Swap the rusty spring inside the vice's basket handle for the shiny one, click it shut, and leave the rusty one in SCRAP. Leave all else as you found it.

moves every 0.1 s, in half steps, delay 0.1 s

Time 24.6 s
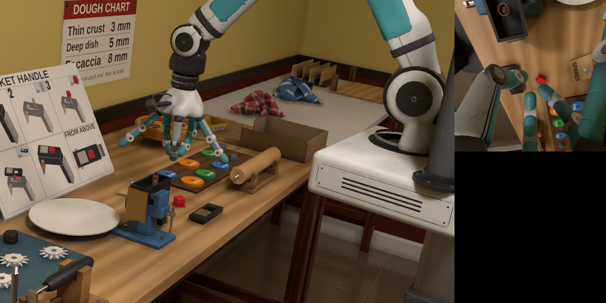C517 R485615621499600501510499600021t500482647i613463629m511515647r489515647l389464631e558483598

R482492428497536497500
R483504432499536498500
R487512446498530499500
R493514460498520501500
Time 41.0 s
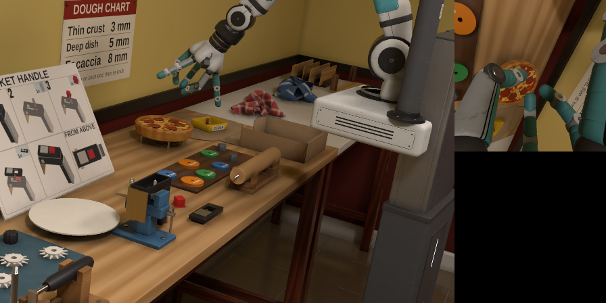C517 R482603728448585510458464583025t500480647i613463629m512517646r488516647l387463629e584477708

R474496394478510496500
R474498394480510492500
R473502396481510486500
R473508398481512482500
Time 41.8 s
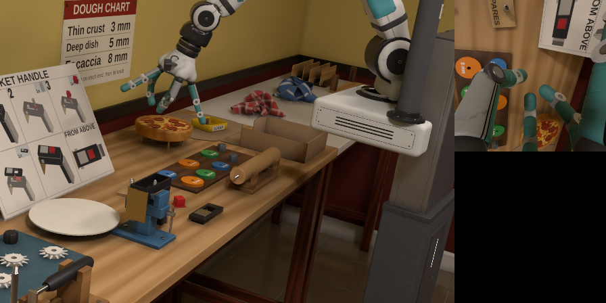C517 R470610682470595497470494595025t500480647i613463629m512517646r488516647l387463629e567486695

R477558416496510478500
R480566421498510479500
R482572430501512477500
R484576441501512475500
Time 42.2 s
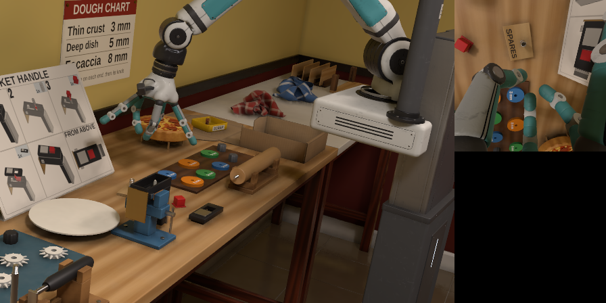C517 R465625664488599498478499597025t500480647i613463629m512517646r488516647l387463629e552500686

R491566462502510480500
R498548480502508486500
R502524494502504492500
hold
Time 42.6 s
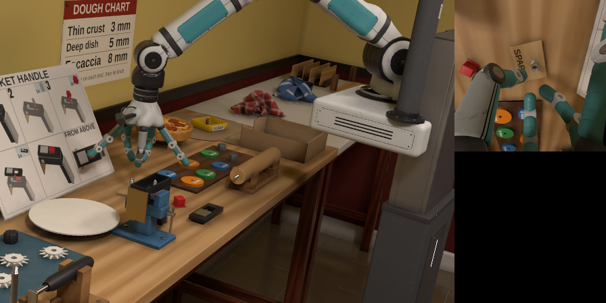C517 R464637659500600500484500599025t500480647i613463629m512517646r488516647l387463629e543513681

hold
hold
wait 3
R501496502
hold
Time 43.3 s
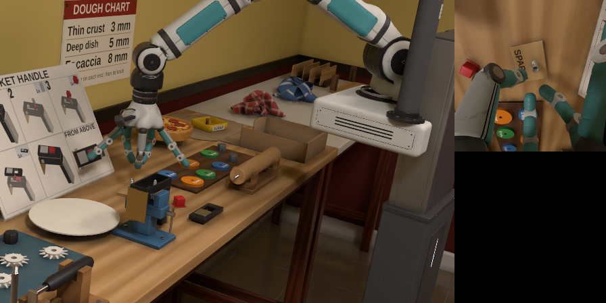C517 R464637659500600500483500599025t500480647i613463629m512517646r488516647l387463629e543513681

hold
hold
R499512502500490500500
R495528503500480500500
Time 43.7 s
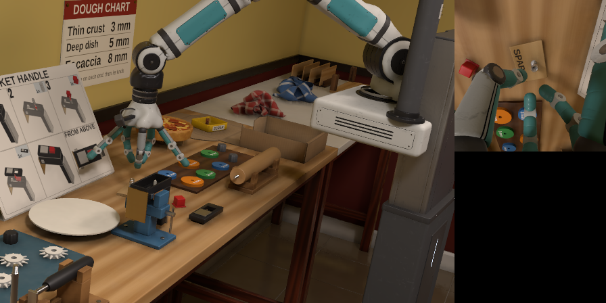C517 R464638659500600500480500598025t500480647i613463629m512517646r488516647l387463629e543514681

R495540503500476500500
R495544503499476502500
R497540503499486502500
R501528502
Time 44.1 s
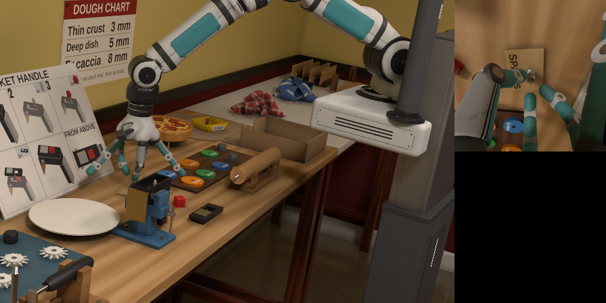C517 R462647659500600500466500594025t500480647i613463629m512517646r488516647l387463629e539520681

R504514501
R504502499500500500500
hold
Rt500502500m500499500r501499500
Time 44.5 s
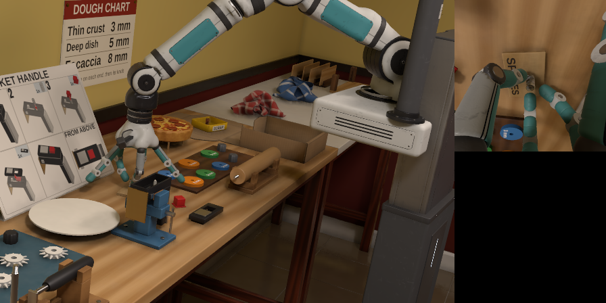C517 R462649659500600500465500594025t500480647i613463629m512517646r488516647l387463629e539521681

R502498501t500505500m498497500r503496500
Rt500505500
Rt500505500m497497500r503496500
Rt500505500m497496500r503496500
Rt500505500r503496500
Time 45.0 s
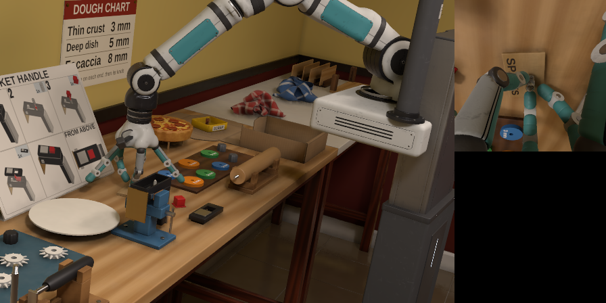C517 R462649659500600500466500594016t500485647i613463629m510514646r491513647l387463629e538522681

Rt500505500m497496500r503496500
Rt500501500m497496500r501499500
Rt500503498m499498499r502497498
Rt500507496i498501502m497496497r504495496l502501502
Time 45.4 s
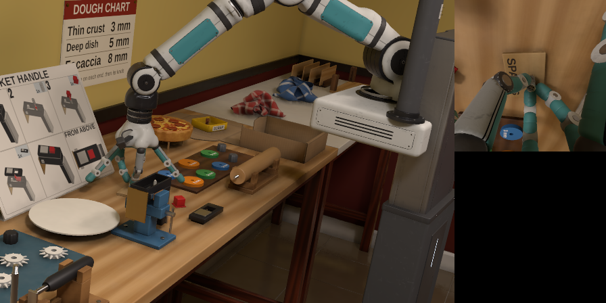C517 R462649659500600500466500594010t500488648i613463629m508512647r492511648l387463629e538521681

Rt500509494i494502505m496495495r505494495l506502505
Rt500507496i493502506m497496497r503495497l508503507
R502494501i494502505m497496497r503496497
R502484501i494502505l506502505
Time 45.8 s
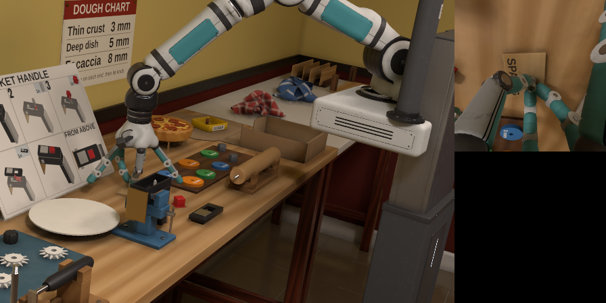C517 R462649659500600500466500594009t500489646i607465634m508511646r493510647l393465635e538521681

R502472501i494502505l506502505
R504460501i494502504m496495497r503495497l506502504
R502456501l503501502
R504470501
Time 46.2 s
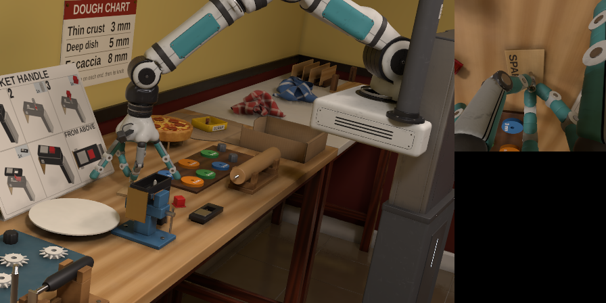C517 R462643659500600500466500594009t500489646i600468640m508511646r493510646l401468640e541517681

Rt500507496i496501503r504495497
Ri494502503l497499498
Ri495501503m496494496
R502494499i499500500
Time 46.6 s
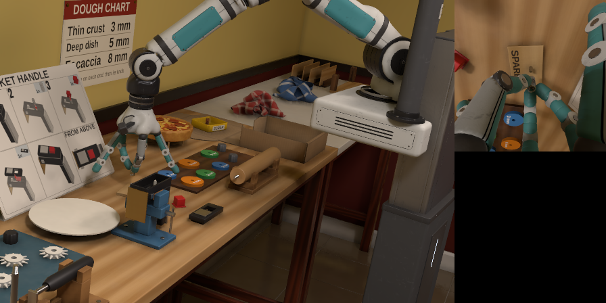C517 R462641659500600500466500594009t500489646i595469643m508511646r493510647l403469642e541516681

R504478493500508500500i498501501r504494496
R508458480500518500500
R516442453500524500500
R525432430500528500500
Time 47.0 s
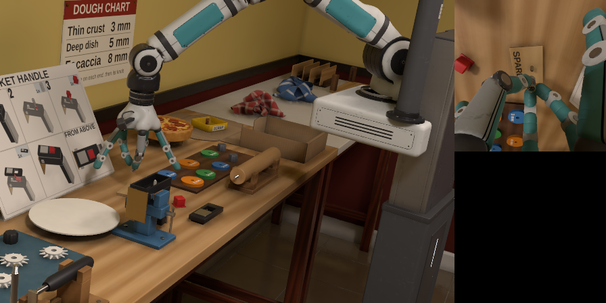C517 R463635656500600500474500597009t500489646i593470644m508511646r493510646l402468641e544512679

R527428418500530500500t500508495i498500501m495494496
R528430414500530500500
R528432414500530500500
R527434416500532500500t500508496
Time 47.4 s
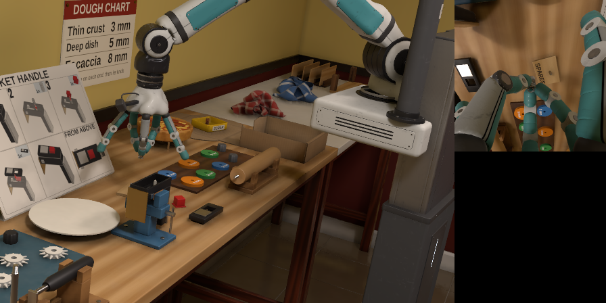C517 R468622640500600500494499600009t500489646i591470644m508511646r493510646l402468641e550507674

R531444413500534500500
R531460405498536499500
R532490401498538499500
R531514405500536500500
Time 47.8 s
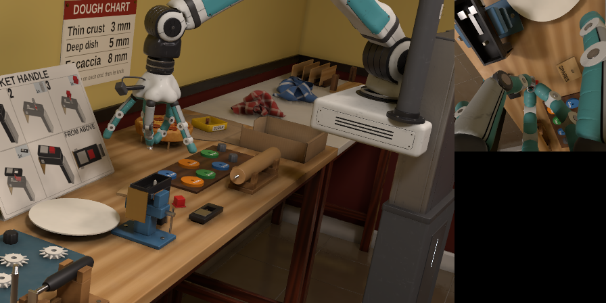C517 R475610617500600500523500597009t500489646i591470645m508511646r493510646l402468641e555507664

R525526426500528500500
R517526451500520500500
R511516476498512499500
hold
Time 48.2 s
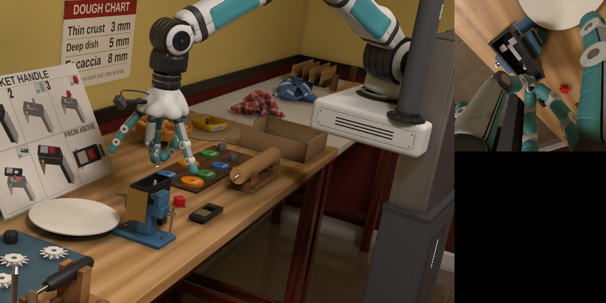C517 R479615603500600501542499591009t500489646i591470645m508511646r493510646l402468641e555512658

hold
hold
R502512499
R501526498
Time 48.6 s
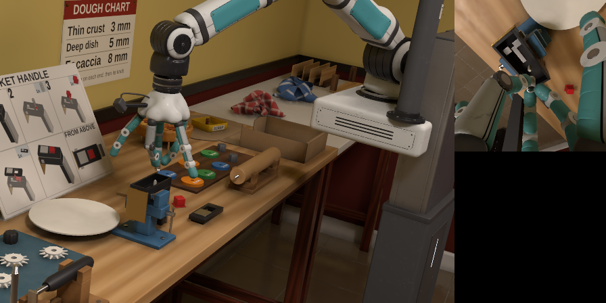C517 R479616603500600500542500591009t500489646i591470645m508511646r493510646l402468641e555512658

R502528499
R502522501499500502500
R504520501
R504518501
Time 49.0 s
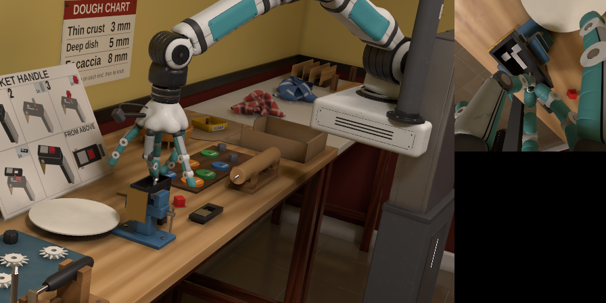C517 R479621602500600500542500591009t500489646i591470645m508511646r493510646l402468641e554515657

R502510501
hold
hold
hold
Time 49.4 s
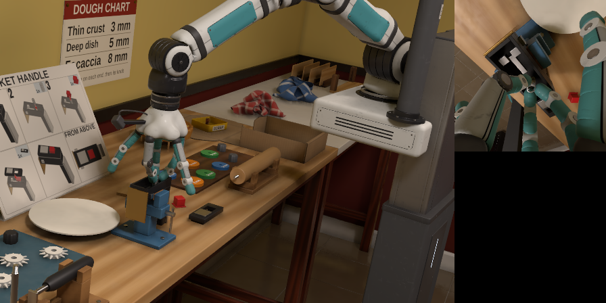C517 R479624602500600500542500591009t500489646i591470645m508511646r493510646l402468641e553516656

Rt500504498m498497498r502497499l499500500
Rt500501500m500499500r500499500
Rt500499500m500501500r500501500
Rm500501500
Rt500499499m500501499r499501499l501500501
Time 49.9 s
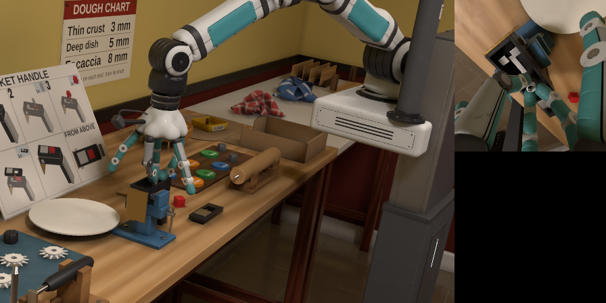C517 R479624602500600500542500591011t500487647i591470645m509512647r492511647l401468641e553516656

Rt500499499m501501499
Rt500496500m503503500r497503500l501500501
Rm502503500r498503500
Rt500496500i504499498l497499498
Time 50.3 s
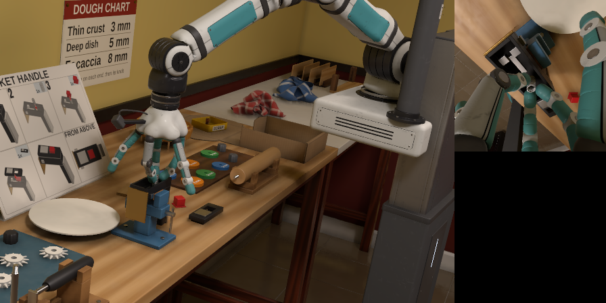C517 R479624602500600500542500591015t500485646i591470645m510514646r491512646l402468641e553516656

Rt500498500m500500501
R504488501t500497500i509497494m502502501r496504501l493498495
R504468501t500494500i512496492m504505501r493508501l491497493
R504458507500492500500t500491500i512496492m506508500r493509501l492497493
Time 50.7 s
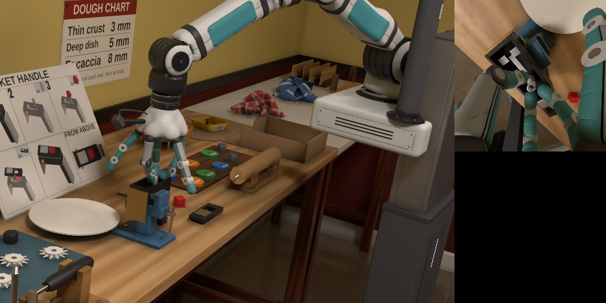C517 R479623602500600500542500591022t500481647i597468641m511516647r489515646l398467638e554514657

R509460519500482500500t500491500i512496491l493497494
R516468543500472500500i508497493l496499497
R524476566500466500500i505499495l494498494
R528490582500464500500i504499496l496499496
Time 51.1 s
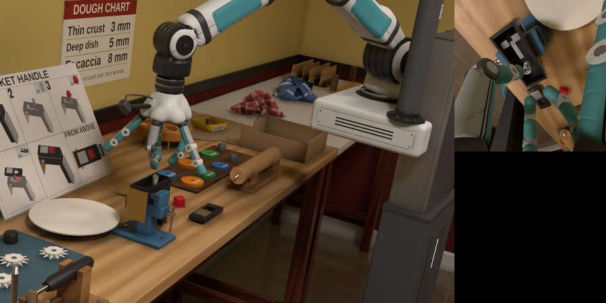C517 R481615608500600500527500596040t500472647i609464633m516523647r483523647l391465633e558505663

R531508585500462500500i503499498
R529526578500462500500i502499498
R525540570502464501500i504499496
R523552568502464501500
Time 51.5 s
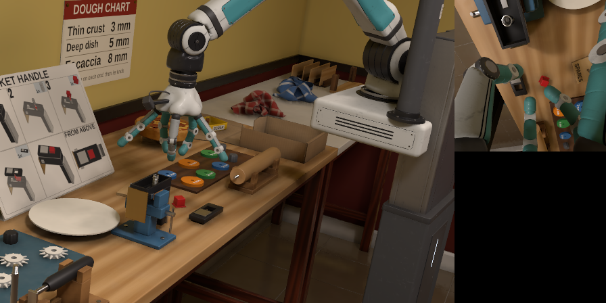C517 R487618626499600499499501600041t500471647i610464632m517523647r483523647l388464629e560498670

R524562566501462498500
R524570566501464498500
R523576563500466500500
R519572554500470500500
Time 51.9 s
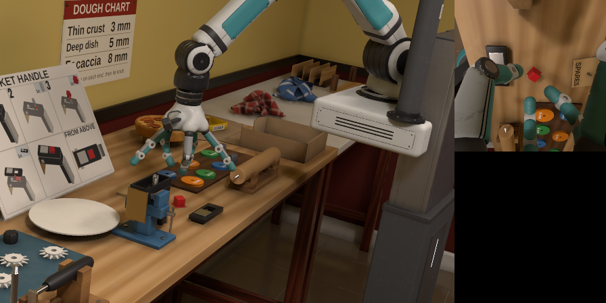C517 R492633640500600500471500596041t500471647i613464629m517523647r483523647l388464629e557500673

R515556540502478501500
R510534524501486502500
R505512510
hold
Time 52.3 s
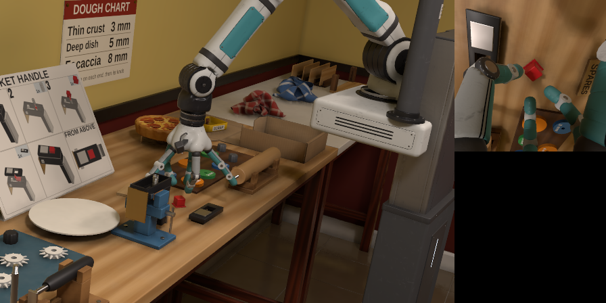C517 R494644648499600500457500590041t500471647i613463629m517523647r483523647l388464629e554502674

hold
R496520501500494500500
R491540502500490500500
R493542502
